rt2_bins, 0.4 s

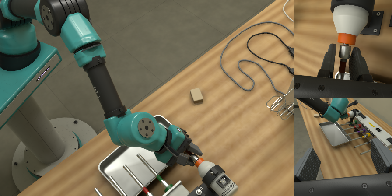R 486 -303 289, 74 64 -21, 67 -67 31, 94. L 887 19 93, 67 28 -68, -27 -76 -59, 27. Camera 1069 -340 978, -37 43 -82, 85 51 -11

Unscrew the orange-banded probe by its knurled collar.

0 128 128 128 128 128 128 0 128 128 129 166 115 127 255
